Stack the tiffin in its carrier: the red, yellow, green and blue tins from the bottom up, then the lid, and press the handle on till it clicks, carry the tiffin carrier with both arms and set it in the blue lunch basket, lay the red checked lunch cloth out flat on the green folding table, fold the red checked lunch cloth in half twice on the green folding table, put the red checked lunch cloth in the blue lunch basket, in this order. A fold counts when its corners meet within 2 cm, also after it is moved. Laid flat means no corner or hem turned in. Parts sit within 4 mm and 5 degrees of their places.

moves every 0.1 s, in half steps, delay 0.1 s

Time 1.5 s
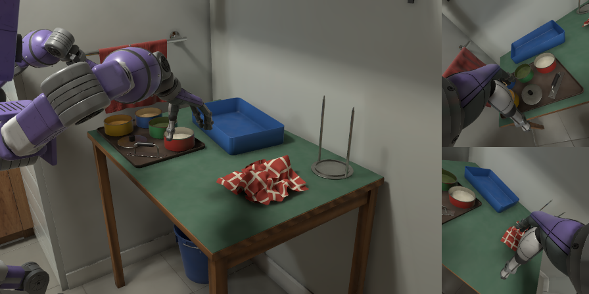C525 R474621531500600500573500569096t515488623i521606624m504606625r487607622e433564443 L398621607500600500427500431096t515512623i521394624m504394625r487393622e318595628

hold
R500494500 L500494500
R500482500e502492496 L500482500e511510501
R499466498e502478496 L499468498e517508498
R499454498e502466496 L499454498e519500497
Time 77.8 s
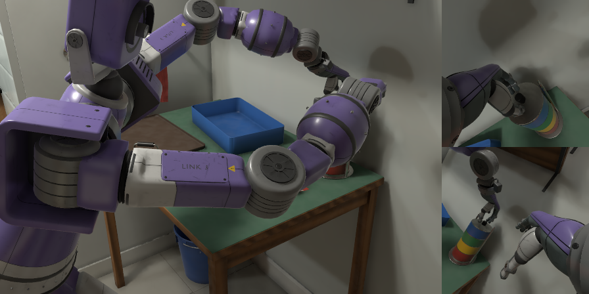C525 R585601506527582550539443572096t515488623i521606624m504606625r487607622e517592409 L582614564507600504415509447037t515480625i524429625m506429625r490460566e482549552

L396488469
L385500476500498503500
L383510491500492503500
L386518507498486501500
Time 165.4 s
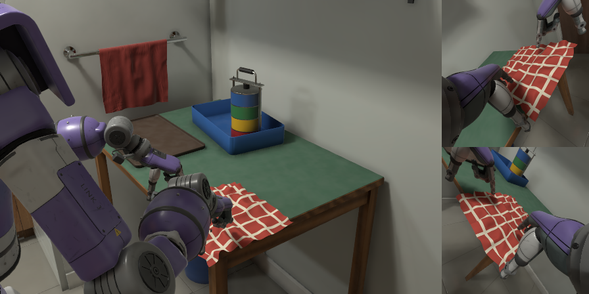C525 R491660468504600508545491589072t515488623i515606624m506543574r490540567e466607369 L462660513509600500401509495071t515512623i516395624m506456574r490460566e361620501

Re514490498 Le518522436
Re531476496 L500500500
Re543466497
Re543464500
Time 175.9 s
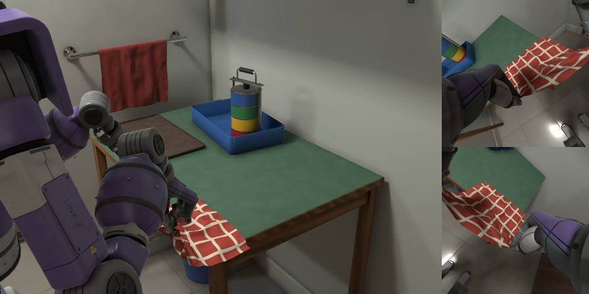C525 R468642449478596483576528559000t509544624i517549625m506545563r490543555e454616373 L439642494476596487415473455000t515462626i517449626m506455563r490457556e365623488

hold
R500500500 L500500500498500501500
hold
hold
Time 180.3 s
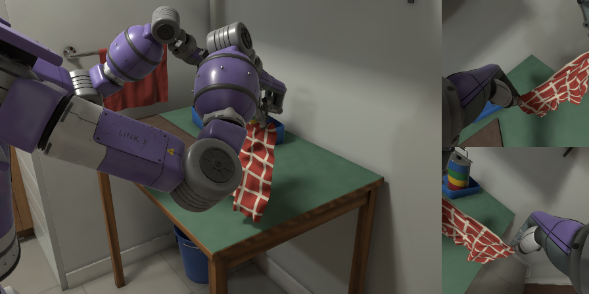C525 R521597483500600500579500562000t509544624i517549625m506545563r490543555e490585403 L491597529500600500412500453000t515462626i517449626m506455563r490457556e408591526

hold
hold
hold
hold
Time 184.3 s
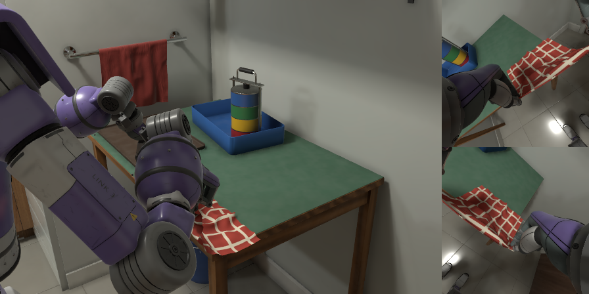C525 R478639455477596483576528559000t509544623i517549625m506545563r490543555e471606376 L446639500475596487415472455000t515462626i517449626m506455563r490457556e369613515

R481512487 L481512487498500504500
R493506495
hold
hold
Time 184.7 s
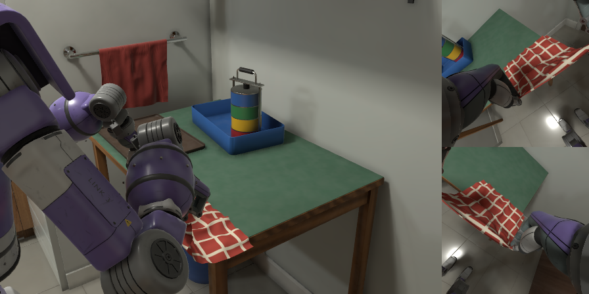C525 R474641453476595481575531558000t509544623i517549625m506545563r490543555e470606374 L443641498473595486416469455000t515462626i517449626m506455563r490457556e368613515

hold
hold
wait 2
R512502511497502505500 L516502510498500504500
R528506523494504508500 L534504521495498507500
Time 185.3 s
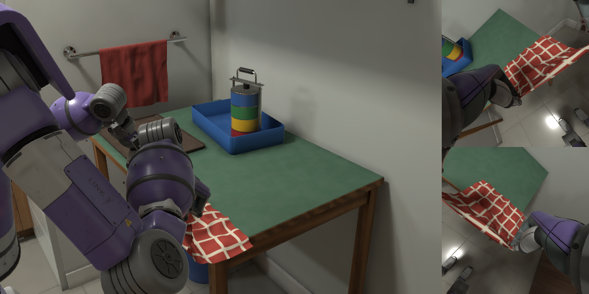C525 R474641453475595481575531558000t509544623i517549625m506545563r490543555e470607375 L443641498473595486416469455000t515462626i517449626m506455563r490457556e369613515

R546512534491504511500 L552510532494496511500
R556518539491504514500 L560514538492494512500
R561522542491506514500 L567518542493494514500
R558526542492506512500 L565522541494496511500
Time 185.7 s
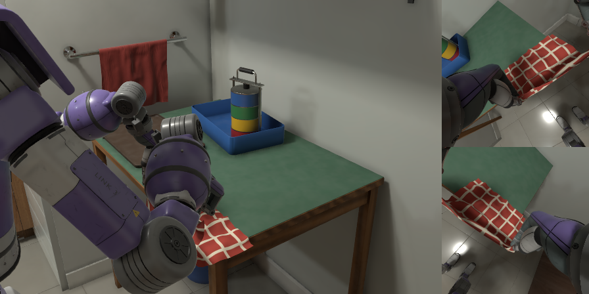C525 R484644460466591476573542554000t508545623i517549625m506545563r490543555e474606387 L454643504466592480420460454000t515462626i517449626m506455563r490457556e382612515

R554528540492504509500 L563528541494496511500
R550530536494504508500 L559532536494496511500
R546532531494504508500 L553534533494496511500
R544534528495502510500 L548534530494496511500
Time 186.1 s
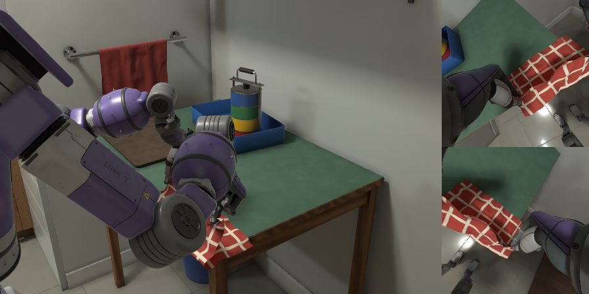C525 R494650468459587472572550548000t508545623i517549625m506545563r490543555e476604399 L466649512458587474426451455000t515462626i517449626m506455563r490457556e396608515

R539536527495502510500 L542536527495496510500
R535538525494504508500 L538538525495498510500
R528536520494502505500 L533538522495498507500
R522530516495500504500 L526534517497498505500
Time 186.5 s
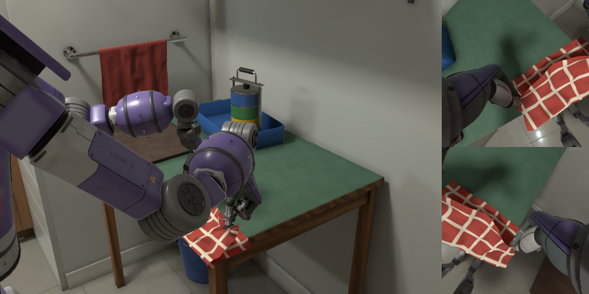C525 R502657473452582469569557545000t508545623i517549625m506545563r490543555e477600410 L474656517452582469431443456000t515462626i517449626m506455563r490457556e407603513

R518528511498500504500 L520532514498498504500
R518526511498502504500 L518530511498500504500
R515526508 L516528510498500504500
R512524511497500503500 L514526509498500504500
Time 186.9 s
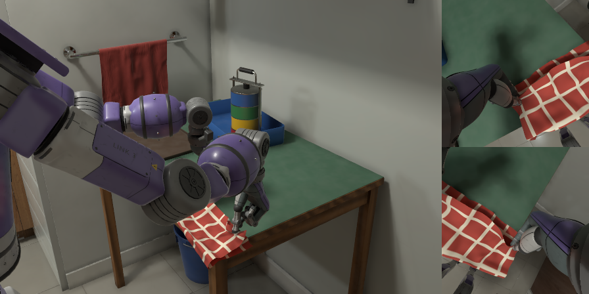C525 R505663475449579467567561543000t508545623i517549625m506545563r490543555e477598417 L478663520449580467433439457000t515462626i517449626m506455563r490457556e415599511

R507516505 L508516506
hold
hold
hold
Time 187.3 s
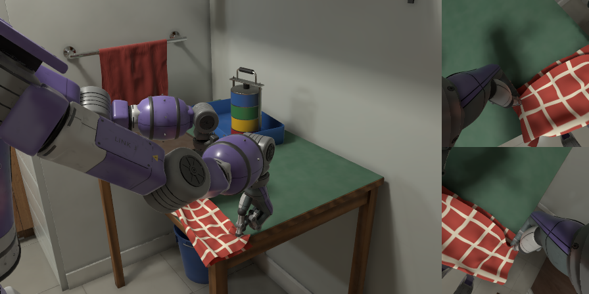C525 R506665476448579466566562543000t508545623i517549625m506545563r490543555e477597420 L480666521448579467434438457000t515462626i517449626m506455563r490457556e417597510

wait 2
Rt508517493i503484492m500500501r500500501 Lt503476491i504520491m500500501r500500501
Rt507505497i501495497m500499505r500498505 Lt501487495i501508496m500501505r500502504
Rt507492500i499508500m500500506r500497507 Lt501501498i500495499m500501509r500502508
Rt507487502i498513501m500498508r500499505 Lt501506499i499490500m500499508r500500507
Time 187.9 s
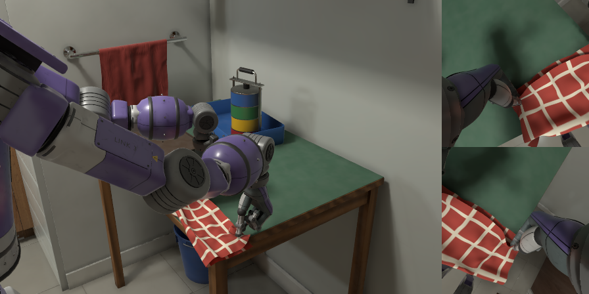C525 R506665476448579466566562543000t508544623i518549624m506544566r490542558e477597419 L480666521448579467434438457000t514462625i516448626m506456566r490458558e417597510

Rt508486502i498515502m500500507r500499506 Lt501507500i499490500r500501506
Ri498510501m500500502 Lm500500502
Rt500497500i499503500m500500502 Lt500502500i500498500
Rt499501500i500499500m500500501 Lm500501501
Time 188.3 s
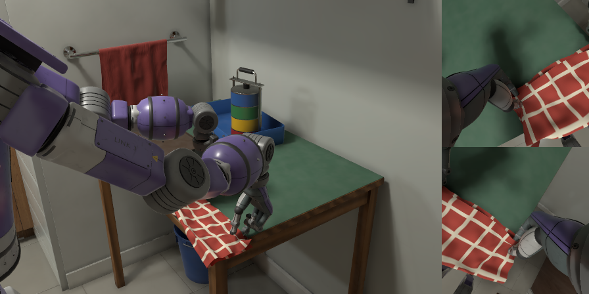C525 R506665476448579466566562543008t516531624i515563625m506544573r490540565e477597419 L480666521448579467434438457006t515468625i516438625m506455573r490460566e417597510

Lm500501501
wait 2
R508492506 L507492505
R516482510 L512486508
R518474511505496496500 L515482508500502497500
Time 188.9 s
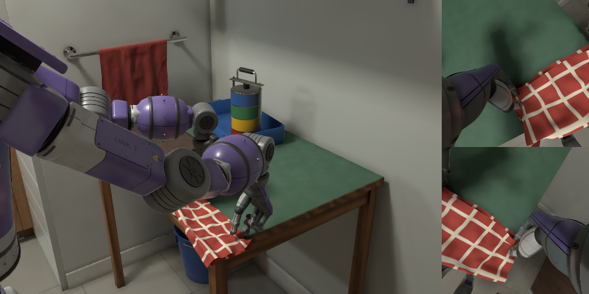C525 R507664477448579466566562543005t515532624i516561625m506544574r490540566e478595421 L481665522448579467434438457005t515468624i516439625m506456574r490460566e419596510

R511470506509494492500 L512482508499504496500
R506462500515488487500 L507480505502508490500
R502454496518484481500 L504478502502514485500
R498456483521480479500e508518415 L500476500504518480500
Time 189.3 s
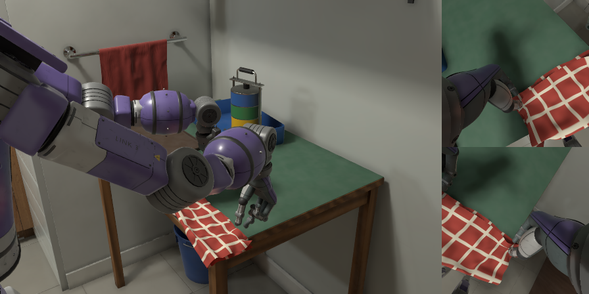C525 R510658478456585470567553552005t515532624i516561625m506544574r490540566e479597413 L483661523451582469429442459005t515468624i516439625m506456574r490460566e416597512

R495466467523480477500 L500472500504518478500
R495476451523480477500 L499474496504520478500
R492484443524480479500 L496476493503520476500
R494486439524480479500 L495476491503520476500
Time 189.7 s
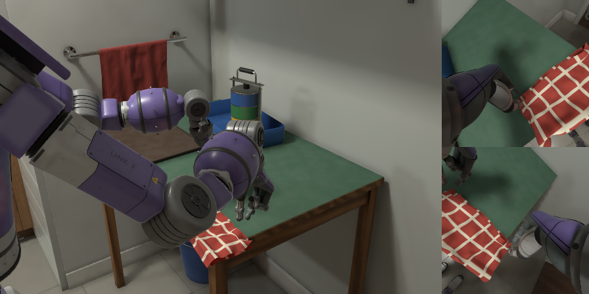C525 R510651471475594479566533568005t515532624i516561625m506544574r490540566e479601392 L483656523461589478416455468005t515468624i516439625m506456574r490460566e407602515

R491488439523478477500 L492478488504520478500
R491490439523480477500 L493482483504520478500e454514514
R491494439523480480500 L490484480503520479500e452514513
R494496442522478483500 L487486479501520477500
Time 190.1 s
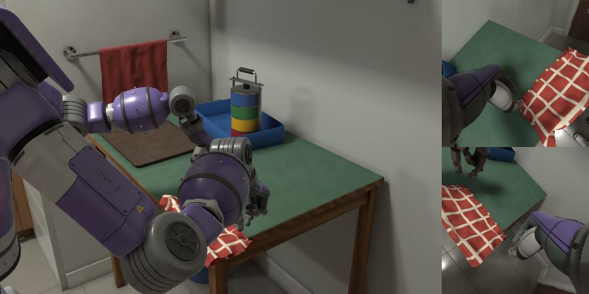C525 R509649459493600493558510581005t515532624i516561625m506544574r490540566e474600369 L482652520474595486406471480005t515468624i516439625m506456574r490460566e397605518

R494500442522474486500 L487488477503522476500
R494502444523472490500 L487490477504520478500
R494504444525472492500 L487490477504520478500
R494506444526470493500 L487490477503520476500
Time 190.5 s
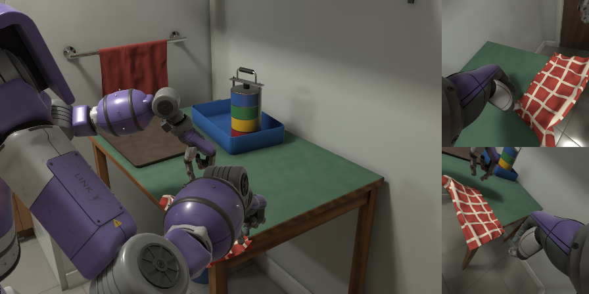C525 R508649448502600509542491590005t515532624i516561625m506544574r490540566e471591350 L480649516488599492401487494005t515468624i516439625m506456574r490460566e387609518

R492506446524470494500 L487490477503520476500
R498506449522474494500 L487490479503518479500
R500506455517480495500e493468471 L490492482503516482500
R500508457517480495500e476498479 L490492482502514485500
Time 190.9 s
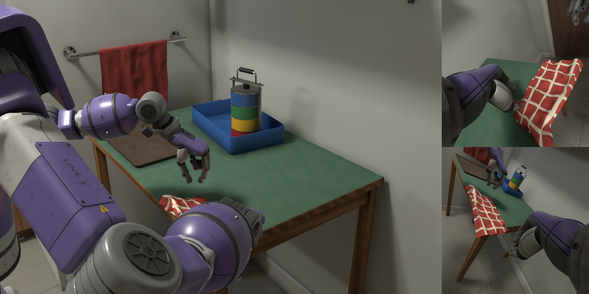C525 R507650437504597526523474594005t515532624i516561625m506544574r490540566e471580341 L478647511503600495400503507005t515468624i516439625m506456574r490460566e379610519

R499508456520476496500e460524482 L490494482502516485500
R499506456522476494500e457534487 L490492482502516485500
R495506464519480494500 L491496487501512486500
R497500479512486495500 L496494493502506490500
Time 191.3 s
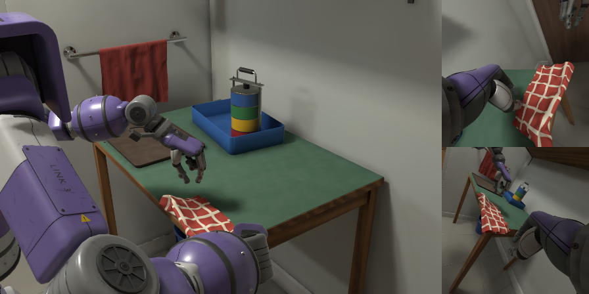C525 R507651429502592538508461592005t515532624i516561625m506544574r490540566e463585338 L477646508514599496403514518005t515468624i516439625m506456574r490460566e373610519

R499502490506492498500
L500500500500502500500
L500500500
hold
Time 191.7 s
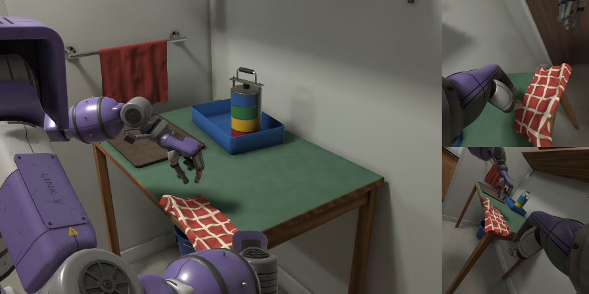C525 R507651427501591542503458591005t515532624i516561625m506544574r490540566e462587338 L477645507517599497404517521005t515468624i516439625m506456574r490460566e372610519

Lt501500500i499498501m500500501
Lt520496500i499488502m500502508r500501503
Lt541475489i499453496m498485536r499498523
Lt547457474i508431480m496438550r496466551
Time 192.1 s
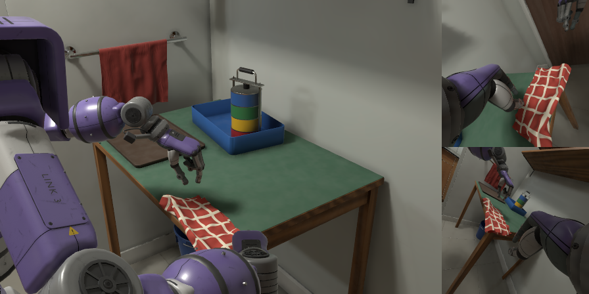C525 R507651427501591542503458591005t515532624i516561625m506544574r490540566e462587338 L476645507516599496404517521008t536462624i515422627m506457587r490461572e372610519

Lt530445459i510436471m495395521r493413541
Lt504450459m500411496r493398506
Lt490468472i506486487
Lt495489489i502499499r500481488
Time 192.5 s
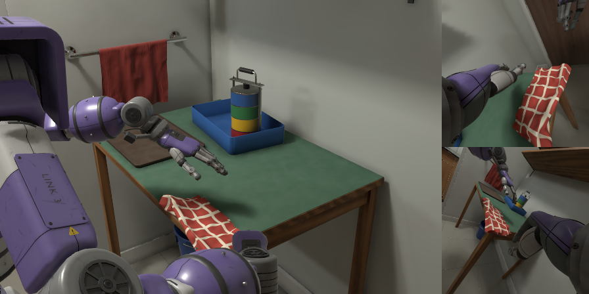C525 R507651427501591542503458591005t515532624i516561625m506544574r490540566e462587338 L476645507516599496404517521029t563401577i525359599m503355610r482361604e372610519

Lt497502502i497516515m501506504r501502501
Lt496517512i491547528m499553517r502536518
Lt485530514i491576525m501593494r504579505
Lt473541506i496574511m502588463r506590471
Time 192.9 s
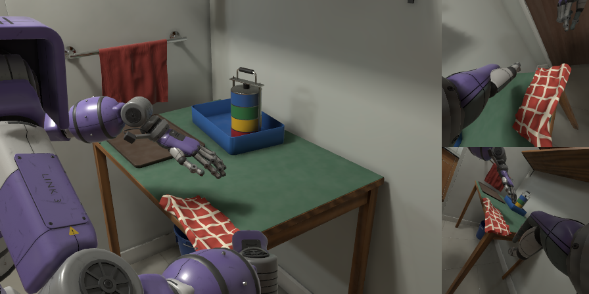C525 R507651427501591542503458591005t515532624i516561625m506544574r490540566e462587338 L476645507516599496404517521000t554414587i517402626m504407625r484398620e372610519

Lt469539495i500545500m502550454r506562447
Lt476528492m501514473
Lt488514496i500504499m501503492
Lt495504498i500503499m500501494r500500495
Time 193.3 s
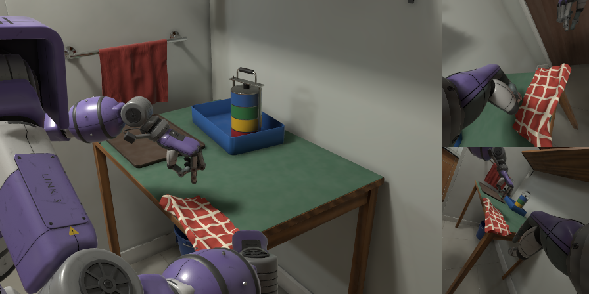C525 R507651427501591542503458591005t515532624i516561625m506544574r490540566e462587338 L476645507516599496404517521000t524453582i517447626m506457580r490460568e372610519

Lt497503498i500503499m500500495 B501500502
Li500504499 B504498512
R500500500 Lt498502499 B510494528
B517490546
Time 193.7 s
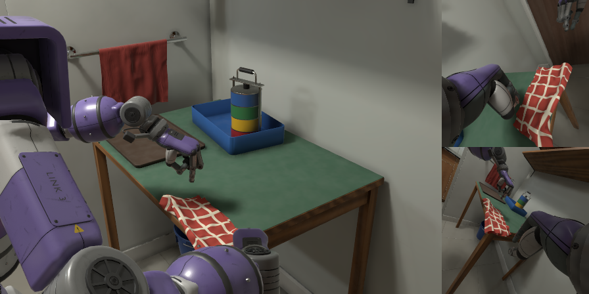C525 R508651431500591542500458591005t515532624i516561625m506544574r490540566e467587341 L475645510517599497403517517000t521456580i517451625m506457575r490460566e371610519

L504502499500500500500 B522488560
B525486568
L501502502 B525486568
B524487564
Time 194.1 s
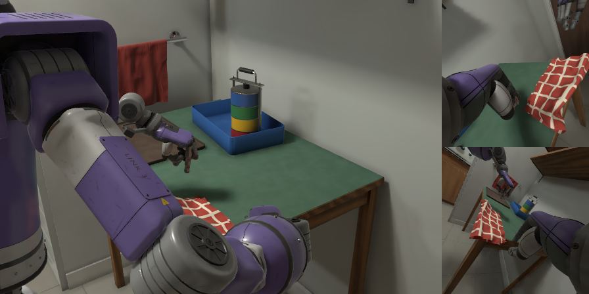C525 R517651454492591542483458589005t515532624i516561625m506544574r490540566e492587357 L471645525517599500401517499000t521456580i517452625m506457575r490460566e366610515

B520489556
B514492541
B508496522
hold
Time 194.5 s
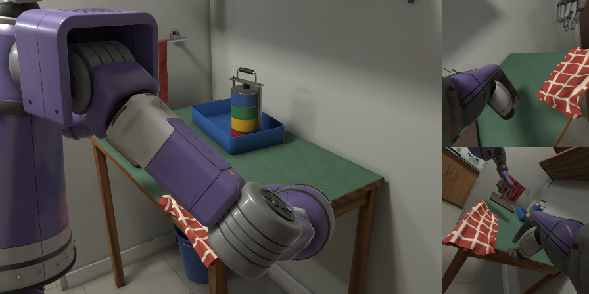C525 R521652470487591540472458586005t515532624i516561625m506544574r490540566e508587371 L466645536517599502402517487000t521456580i517452625m506457575r490460566e363610512

hold
hold
hold
hold
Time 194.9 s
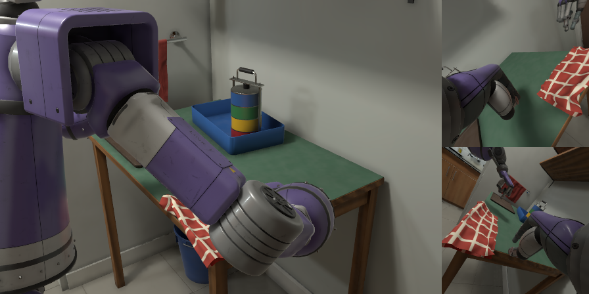C525 R520651470487591540472458586005t515532624i516561625m506544574r490540566e508587371 L465645535517599502402517487000t521456580i517452625m506457575r490460566e363610512

hold
hold
L499504487500506500500
L499508474500514500500
L500516457500524497500
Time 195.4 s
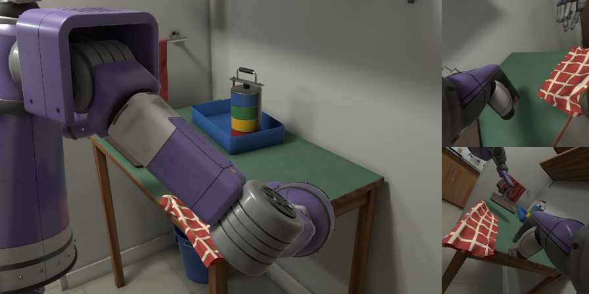C525 R521651470487591540472458586005t515532624i516561625m506544574r490540566e508587371 L465646534517599502402517490000t521456580i517452625m506457575r490460566e362610512

L499520445500530497500
L498522435499534496500
L499522432499536496500
L500524436499536496500
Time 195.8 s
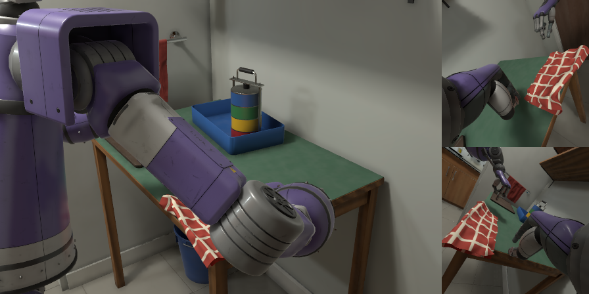C525 R521651470487591540472458586005t515532624i516561625m506544574r490540566e508587371 L465649522519598498403519511000t521456580i517452625m506457575r490460566e361610512

L501524446499532498500
L500528463499520498500
L500532479500510500500
L498536489
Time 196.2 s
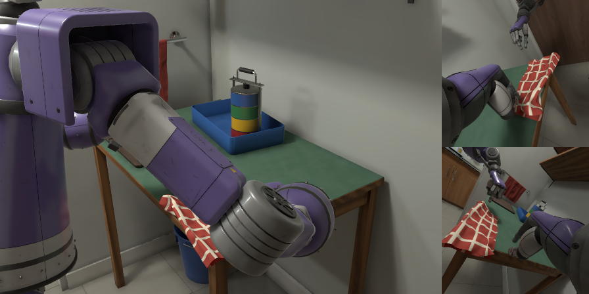C525 R521651470487591540472458586005t515532624i516561625m506544574r490540566e508587371 L465655512520598494406521529000t521456580i517452625m506457575r490460566e362611511

L496534495
L495532497
L495528497
L496526498
